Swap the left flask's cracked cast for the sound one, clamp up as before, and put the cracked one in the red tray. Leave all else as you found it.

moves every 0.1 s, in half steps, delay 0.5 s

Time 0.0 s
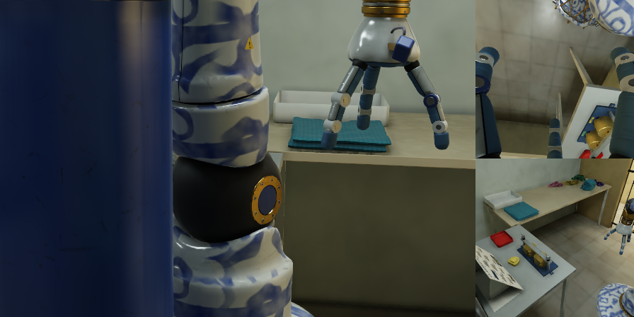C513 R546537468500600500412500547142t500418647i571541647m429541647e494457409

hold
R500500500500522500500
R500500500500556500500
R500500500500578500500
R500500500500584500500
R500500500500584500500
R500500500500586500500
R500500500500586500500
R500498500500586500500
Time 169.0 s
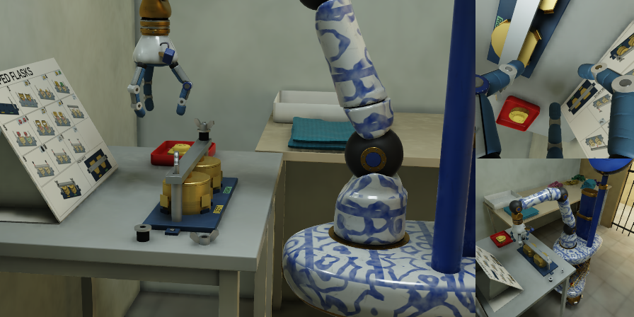C513 R459551593499600501401498513071t500450647i535520646m465521646e539489577

R501518391t500501500i499499500m501500500
R499530397499498502500
R501556417t500504499i497499499m503499499
R500584436498500503500t500501500i500500501m500500501
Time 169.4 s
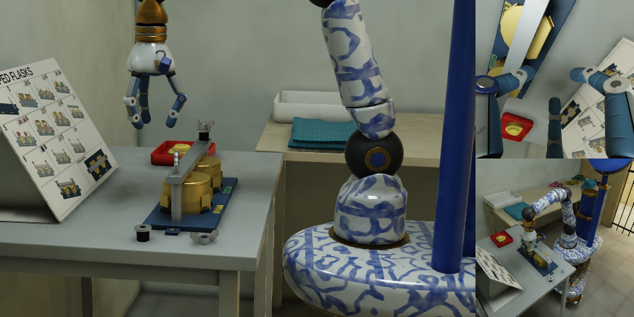C513 R460553566498600501401498513047t500466647i526515646m473515646e542488571

R499598450m500500501
R501600453t500503499i497498499m503498499
R501586461t500503500i501500500m499500500
R502566471t500502500i497498499m503498499
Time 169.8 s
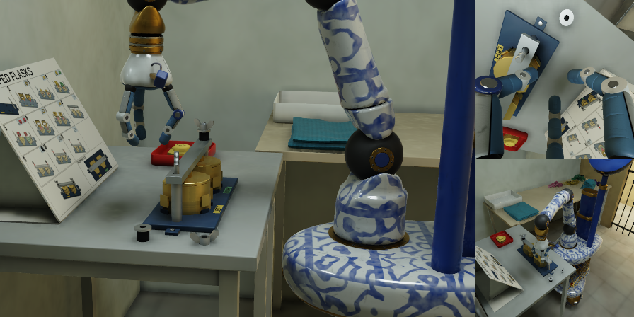C513 R460557546497600502401497512043t500468646i524514646m476514646e540489567

R501536484t500499501i502501501m498501501
Rt500500501
hold
R499500502t500501500
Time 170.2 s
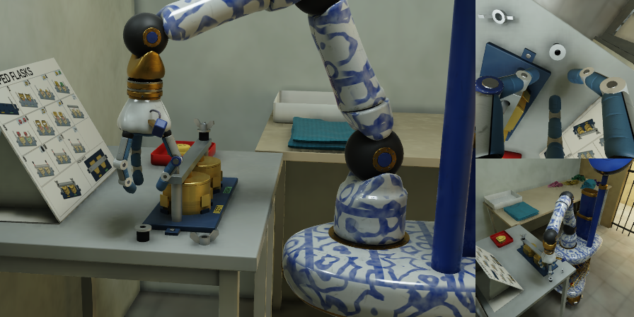C513 R460578533496600501401496513038t500471646i522513646m478513646e533492563

R499504502
R499522502
R500542500
R500544500
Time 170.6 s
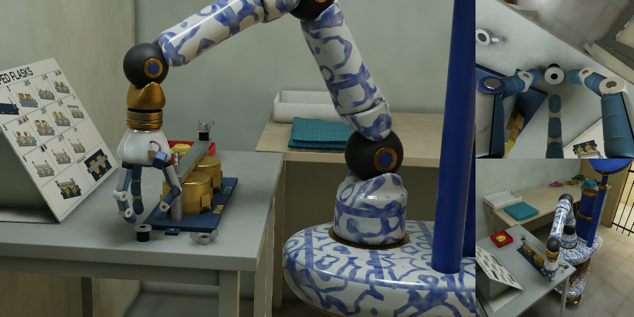C513 R460585530496600501401496513039t500471646i523513646m477513646e531493561

R500534500
R502518501
hold
hold
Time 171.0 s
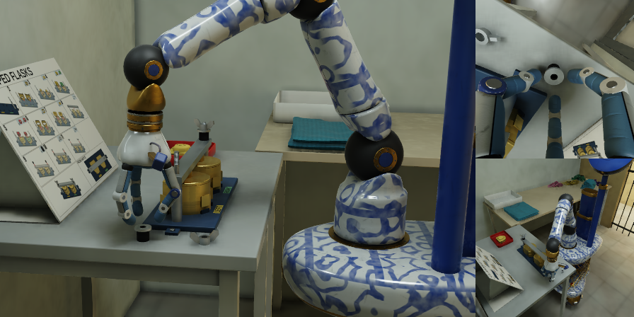C513 R460587530496600501401496513039t500472647i524513647m476514647e530493561

hold
Rt500504500i496498500m504497500
Rt500510500i491495500m509495500
Rt500502500i497498499m503498499
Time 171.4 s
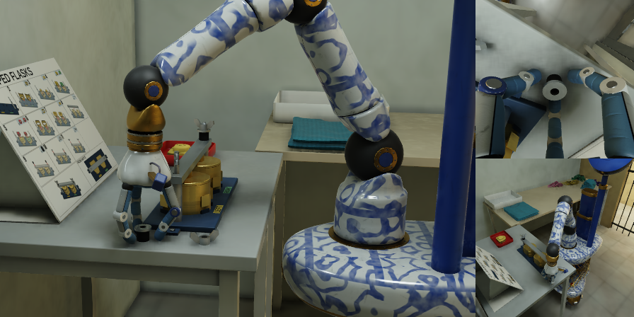C513 R460594530496600501401496513039t500472646i524513647m476514647e528495561

Rt500505498i492496497m508496497
Rt500506497i491495496m509495496
Rt500507498
hold
hold
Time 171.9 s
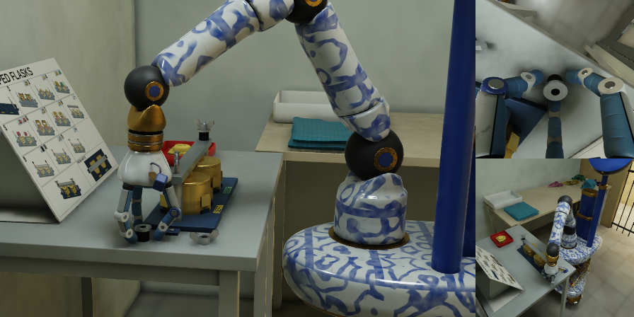C513 R460594530496600501401496513031t500476646i521512647m480512647e528495561

hold
hold
R499476502
R502450504
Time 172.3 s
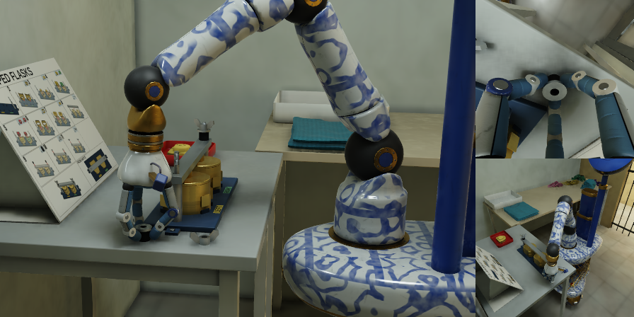C513 R460594530496600501401496513018t500482645i514508645m486508645e528495561

R510426511
R514414519
R517408525
R520408527
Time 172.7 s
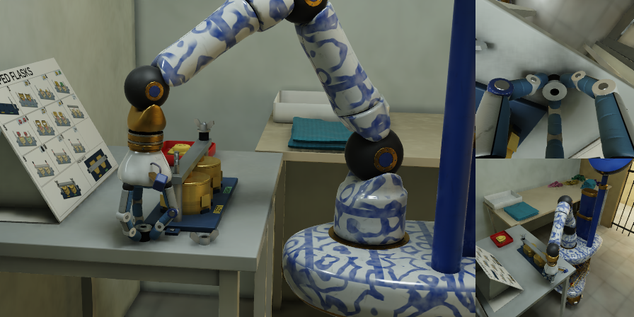C513 R460594530496600501401496513018t500482645i514508645m486508645e528495561

R523410531
R525412535499500497500
R531422541
R535436546
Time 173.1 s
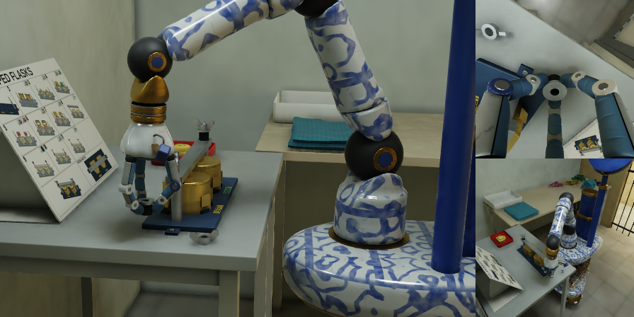C513 R462580532495600500401495513018t500482645i514508645m486508645e535491563

R532466542
R523494531502500497500
R514504516
R504502505
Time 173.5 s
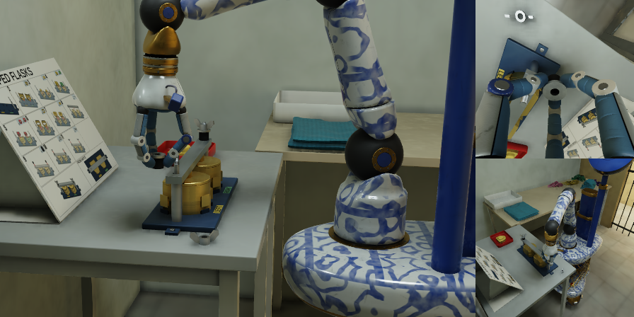C513 R467561538495600500401495512018t500482645i514508645m486508645e545487566

hold
hold
R500502500
R500506500
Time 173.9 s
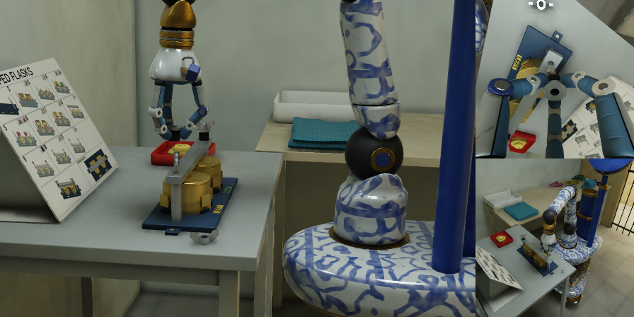C513 R473553547496600500401496512018t500482645i514508645m486508645e553485569

R500510500
R500512500
R500512500499500497500
R500512500
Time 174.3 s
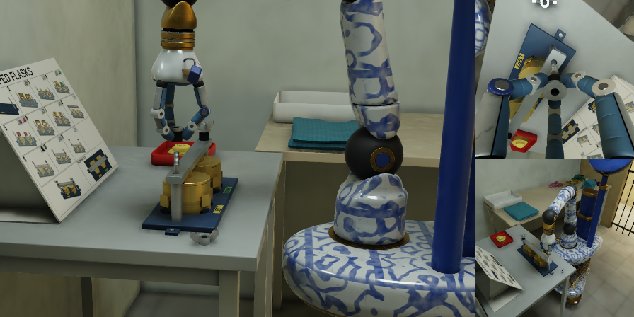C513 R474554548497600501401497512018t500482645i514508645m486508645e553485569

R498510499
R500508500
R500508500
R500508500
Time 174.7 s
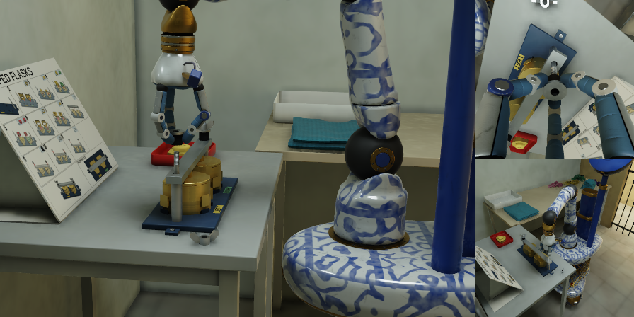C513 R474556548497600501401497512018t500482645i514508645m486508645e553485569

R500508500
R500510500
R502510501
R502510501
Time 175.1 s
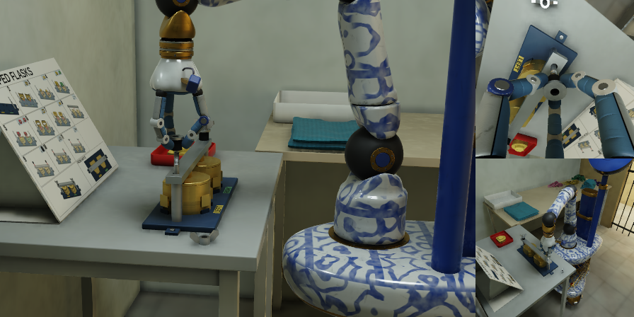C513 R473558547498600500401498512018t500482645i514508645m486508645e552485569

R500510500
R500512500
R500512500
R500510500
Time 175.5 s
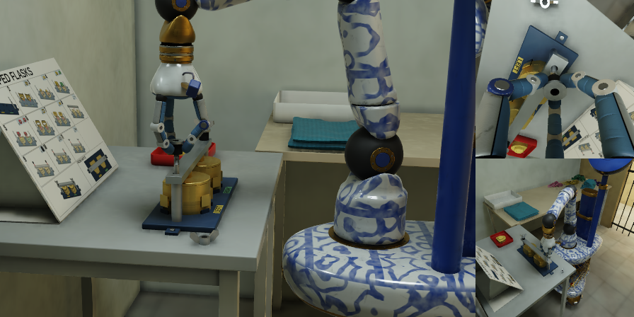C513 R473560547498600500401498512018t500482645i514508645m486508645e552485569

R500508500t500504498i495498498m505499498
R500506500
R500504500
R500506500
